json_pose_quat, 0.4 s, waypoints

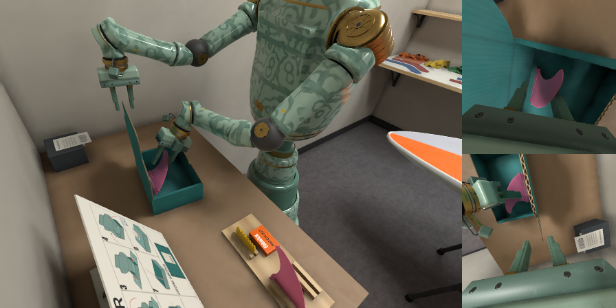R 588 -120 1025, 1 4 -100, 100 10 1, 34. L 508 -9 849, 55 5 -83, -83 -8 -55, 44. Base. Camera 585 665 1422, -36 -69 -62, -91 40 8
{"right": {"position": [0.588, -0.120, 1.025], "rotation": [0.011, -0.671, -0.741, -0.019], "gripper": 0.034}, "left": {"position": [0.508, -0.009, 0.849], "rotation": [0.213, -0.708, 0.644, -0.194], "gripper": 0.044}, "base": [0.000, 0.000, 0.000]}

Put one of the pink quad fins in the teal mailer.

{"left": {"position": [0.503, -0.009, 0.829], "rotation": [0.108, -0.732, 0.665, -0.100], "gripper": 0.090}, "base": [0.000, 0.000, 0.001]}
